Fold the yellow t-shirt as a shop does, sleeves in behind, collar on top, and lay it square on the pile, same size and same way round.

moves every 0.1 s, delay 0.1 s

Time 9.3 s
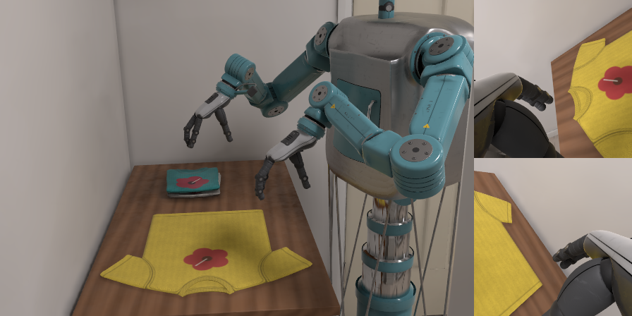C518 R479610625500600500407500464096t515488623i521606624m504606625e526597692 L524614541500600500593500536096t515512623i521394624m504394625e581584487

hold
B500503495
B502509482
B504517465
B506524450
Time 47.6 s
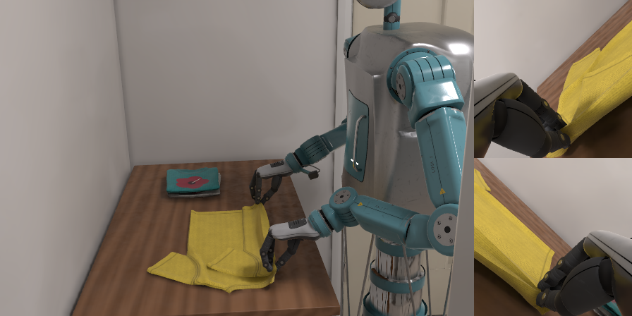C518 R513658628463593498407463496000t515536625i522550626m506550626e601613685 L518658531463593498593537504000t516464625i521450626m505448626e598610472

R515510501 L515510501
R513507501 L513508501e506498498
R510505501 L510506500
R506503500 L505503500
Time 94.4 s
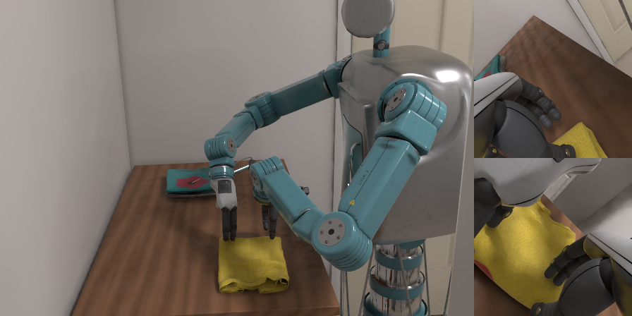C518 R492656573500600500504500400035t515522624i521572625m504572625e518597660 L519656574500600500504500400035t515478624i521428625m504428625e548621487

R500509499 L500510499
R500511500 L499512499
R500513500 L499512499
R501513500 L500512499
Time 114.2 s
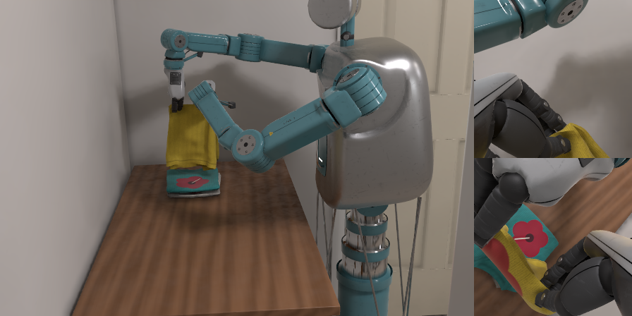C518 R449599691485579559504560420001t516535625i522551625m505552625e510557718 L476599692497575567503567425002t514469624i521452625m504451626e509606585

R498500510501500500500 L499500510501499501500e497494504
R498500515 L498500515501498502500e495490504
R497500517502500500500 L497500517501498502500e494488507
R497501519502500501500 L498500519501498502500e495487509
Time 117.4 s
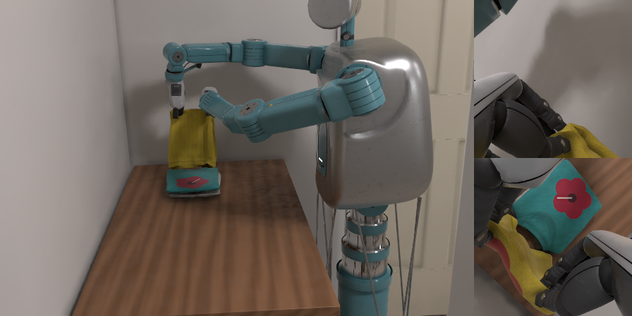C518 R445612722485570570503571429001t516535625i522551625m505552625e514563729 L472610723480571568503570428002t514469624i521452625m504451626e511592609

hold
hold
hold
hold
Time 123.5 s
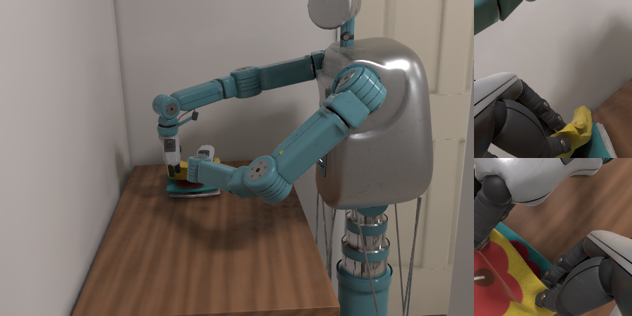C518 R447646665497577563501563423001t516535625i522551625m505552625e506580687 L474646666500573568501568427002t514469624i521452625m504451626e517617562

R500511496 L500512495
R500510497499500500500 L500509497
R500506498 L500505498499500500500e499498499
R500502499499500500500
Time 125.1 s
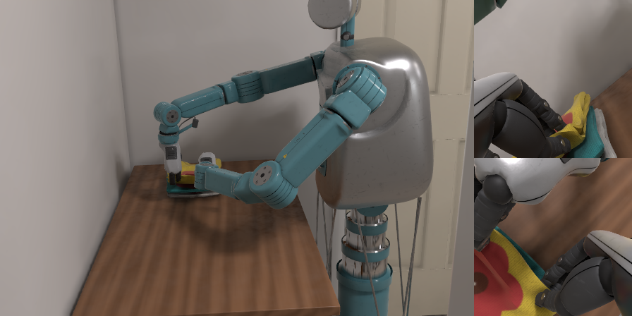C518 R447651661491579561508561421001t516535625i522551625m505552625e507583683 L474651664493574567509567426002t514469624i521452625m504451626e520619559

R500502498500497500500 L500502501500498500500
R500502499500498500500 L500502501500498500500
R501502499500498500500 L500502500500498500500
L500501500
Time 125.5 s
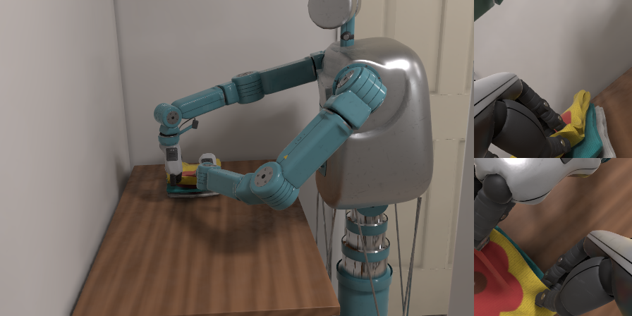C518 R447652660488579560511561422001t516535625i522551625m505552625e507584682 L474652664491574566511567427002t514469624i521452625m504451626e520620559

hold
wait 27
R500500499 L500500499t504471489
R500500498t502524490i498487494m499496497 Lt503477492i498513493m501507495
R500501497t500508496i499502498m499506499 L500501498499500500500t502491497i500495500m500493499
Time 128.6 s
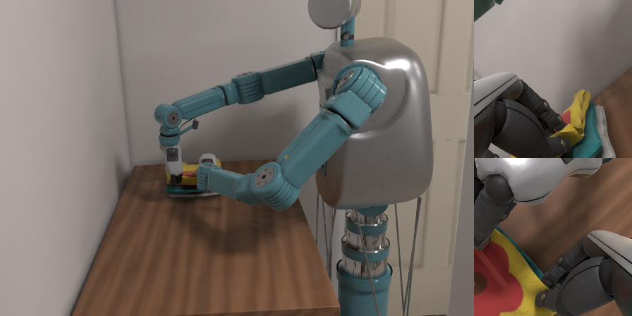C518 R447652660488579560511561422001t516535625i522551625m505552625e507584682 L474652664490574566511567427002t514469624i521452625m504451626e520620558

R499501497499500500500t499493500i499514501m499514501 L500501497t501504500i500484501m500485499
R499501497t499489500i500516500m500513500 L500500497499500500500t501507500i500482500
R500500497499499500500t500486501i500515500m500512501 L500500497499500500500t501510501i499483499m500485499
R501501497499499500500t500492500i500507499m500505500 L500500498498500500500t501506501i500492500m500492500
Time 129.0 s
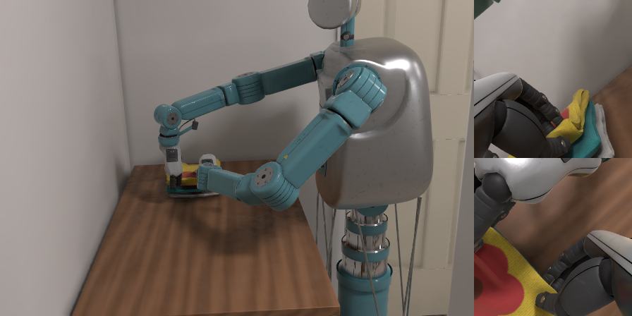C518 R447652659488579560511561421016t515532624i521562626m504564625e508584680 L474652663490575565511566426017t515470623i521439626m504438625e520620557

R500501498499500500500t500498500i500502500 L500501498t500502501i500498500m500496500
Ri500499500 L500501498
R500500498499500500500 L500500498499500500500t500499500m500501500
hold
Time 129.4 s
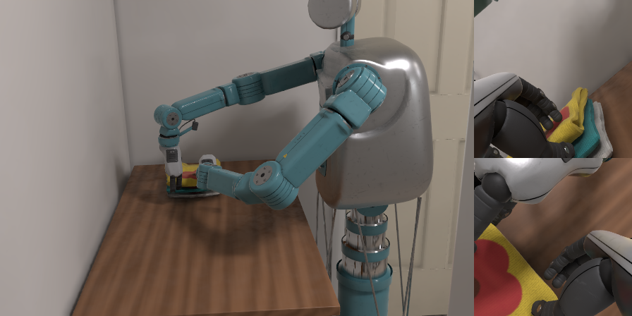C518 R447652658488580558512560421029t515525624i521569625m504569625e508584680 L474652662490576564511565425030t515476625i521431625m504431625e520619556

hold
hold
hold
Le507509504
Le513516508
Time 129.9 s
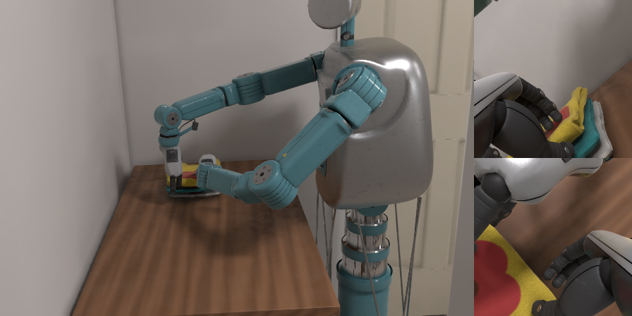C518 R447652658488581558512559420029t515525624i521568625m504569625e508584680 L474652662490577563511564424029t515475624i521431625m504432625e519618556

Le516517510
Le516516512
Le516517514
Le517516516
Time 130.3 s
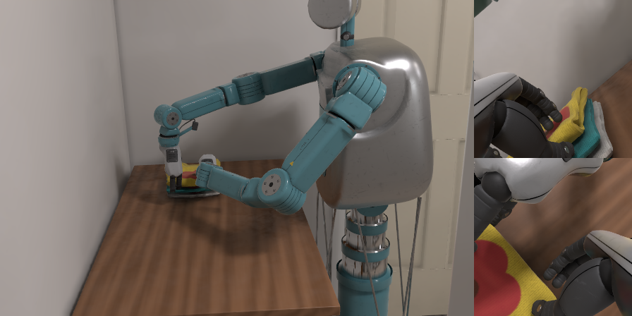C518 R447652658488581558512559420029t515525624i521568625m504569625e508584680 L474652662490577563511564424029t515475624i521431625m504432625e526625560

Rt500497500i500503500m500503500 L500500500t500503500i500497500m500497500e516514517
R501496497499501499500t500491500i500509500m500509500 L500498498500500499500t500509500i500492500m500491500e508507509
R503493494498502498500t500486500i500514500m500514500 L500495495499500498500t500514500i500486500m500486500e500500498
R503491492498503498500t500483500i500517500m500517500 L499492493498501498500t500517500i500483500m500483500
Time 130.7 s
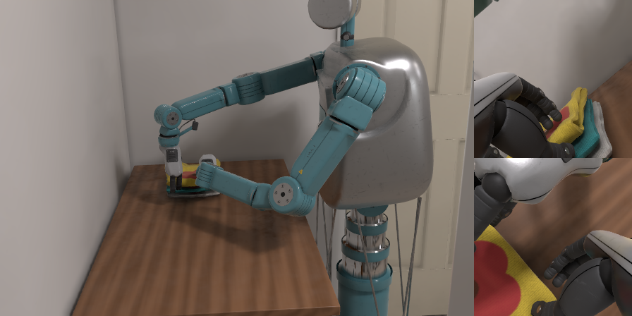C518 R447652657488581557512559420035t515522624i521572625m504572625e508584680 L474652661491577563511564424035t515478624i521428625m504428625e531630566

R504490492498503498500t500482500i500518500m500517500 L500491492498501498500t500518500i500482500m500482500
R505489491498503498500t500481500i500518500m500518500 L501491489498501498500t500518500i500483500m500482500
R505489490498504498500t500482499i500517499m500518500 L502490488498501497500t500516499i500483499m500482500
R506488490497504498500t500487499i500512499m500513500 L503490486497500497500t500513498i500488499m500487500
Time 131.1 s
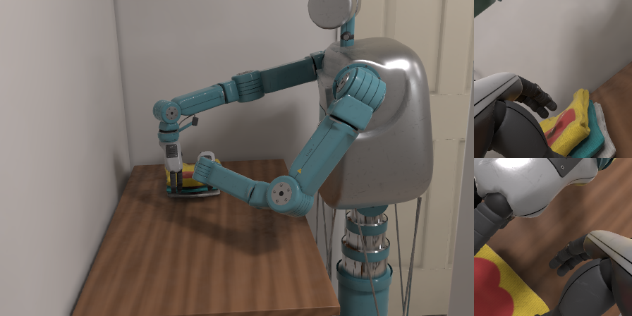C518 R449647653494583555510555417084t515498625i521597626m504596626e507581679 L474648657494579561513561422083t515502625i521404626m504404625e529628561

R507487489496504498500 L505489484496499497500
R508486490494505500500e495493520 L508486480494498496500
R509485489493504501500 L510484477493496496500t500502500
R511484490492504501500 L511483473492494496500
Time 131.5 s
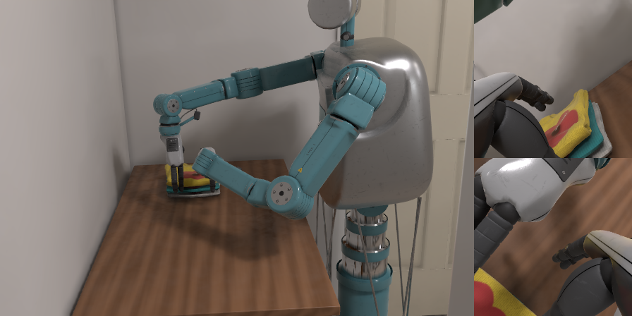C518 R452642648498586550505550414096t515488623i521604625m504606626e506580684 L476644650497583556516555418096t515511623i521396625m504394625e529626554

R513484490491504501500 L513484469491494496500
R514485491491505501500 L514484466491494496500
R515487491491505501500 L515486464491494495500
R517490490491505501500 L515491464491494496500
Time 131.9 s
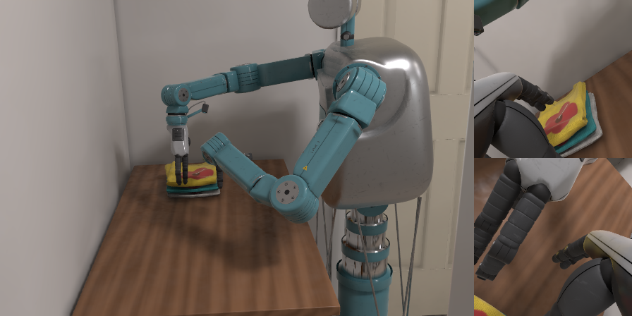C518 R457635644499592539498539408096t515488623i521604625m504606626e506578696 L481637636497590544527543414096t515512623i521396625m504394625e531621540

R518493490492505501500 L515495464491494496500
R519496490492507501500 L514497464491495497500
R520498490492508501500 L513499464491495498500
R522499491493508500500e504504519 L512500465492495498500
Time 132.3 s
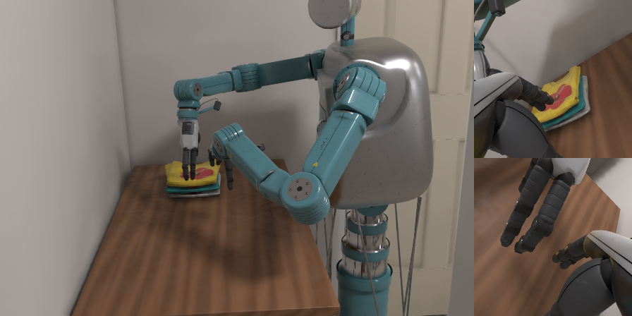C518 R465632639499596528489528404096t515488623i521604625m504606626e507580706 L487634620498595531537530412096t515512623i521396625m504394625e536615527

R524499492493509500500e504503518 L512500465492496498500
R525498492493509501500 L511500465492496498500
R526499492493508500500 L510500466493496499500
R526499493493507500500 L510501467493496499500
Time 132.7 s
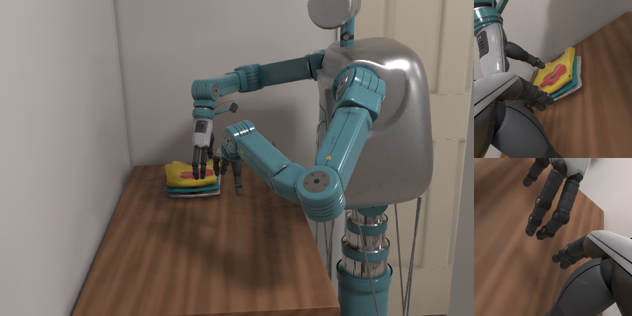C518 R475632634500598518476517404096t515488623i521604625m504606626e509582714 L492634604498598520544518412096t515512623i521396625m504394625e543608516

R526499494494507500500 L508501468493496498500
R525500495494507500500 L508501470494497498500
R524500495495506501500 L508501471494497499500
R523500495495505501500 L506501473494497499500
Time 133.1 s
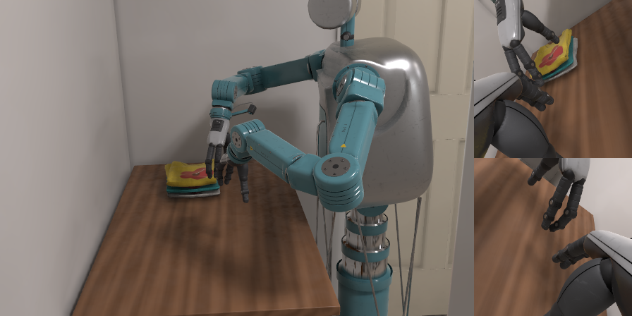C518 R486631631501600508466508406096t515488623i521604625m504606626e512586719 L496634590499599510549509413096t515512623i521396625m504394625e550598507

R521500496496505500500 L506502476495497499500
R519500497496505500500 L505502478496497499500
R516500497497504500500 L505501481496498499500
R510500498498502500500e501500502 L502500489
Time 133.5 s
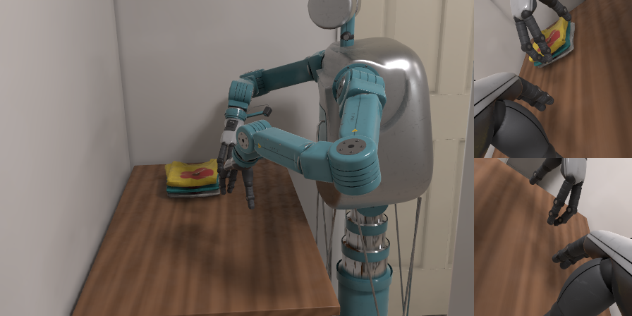C518 R495631629500600501459501409096t515488623i521604625m504606626e514589722 L498635578500600503553502415096t515512623i521396625m504394625e556587501

hold
L500500499
hold
L500500500
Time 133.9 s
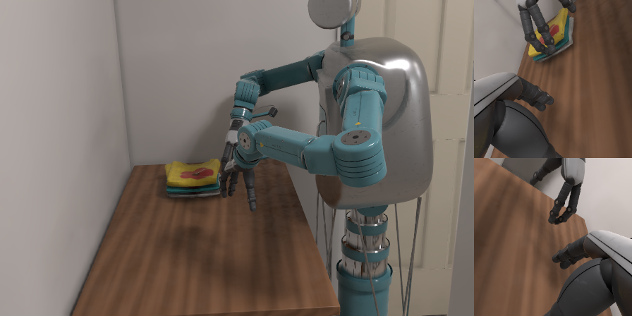C518 R498631628500600500457500410096t515488623i521604625m504606626e514589723 L499635576500600500553500415096t515512623i521396625m504394625e558583500

hold
hold
hold
hold
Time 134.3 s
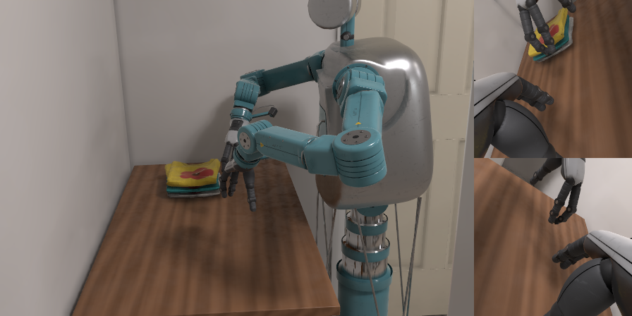C518 R498631628500600500457500410096t515488623i521604625m504606626e514589723 L499635575500600500553500415096t515512623i521396625m504394625e558583500

hold
hold
hold
hold
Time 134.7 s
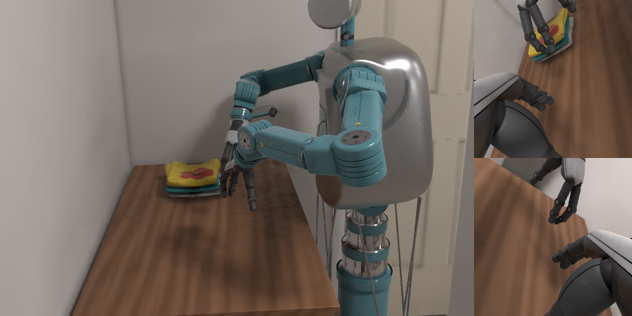C518 R498631628500600500457500410096t515488623i521604625m504606626e514589723 L499635575500600500553500415096t515512623i521396625m504394625e558583500

hold
hold
hold
hold
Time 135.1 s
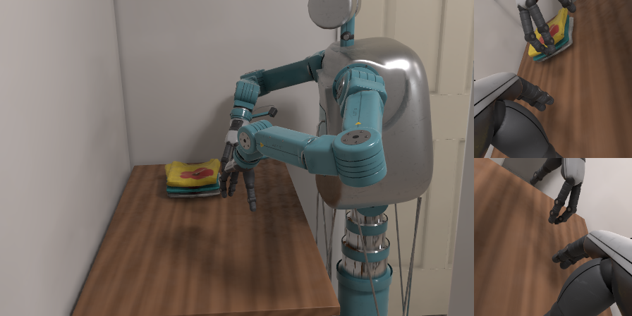C518 R498631628500600500457500410096t515488623i521604625m504606626e514589723 L499635575500600500553500415096t515512623i521396625m504394625e558583500

done
